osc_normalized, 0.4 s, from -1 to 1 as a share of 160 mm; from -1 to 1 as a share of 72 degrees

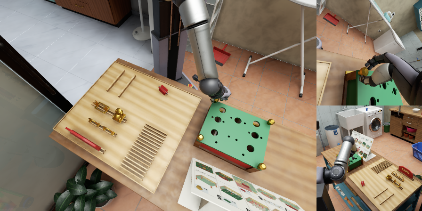R 532 -170 119, 1 0 -100, 14 99 0, 29, tips 13 19 105, 20 60 105, 5 60 106, -9 34 55. Base. Camera 725 -581 748, -43 23 -88, 51 86 -3

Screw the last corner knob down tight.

[-0.003, -0.004, -0.003, 0.003, -0.001, 0.622, 0.31, 0.000, 0.000, 0.000, 0.000, 0.000, 0.000, 0.000, 0.000, 0.000, 0.000, 0.000, 0.000, 0.000, 0.000, 0.000]
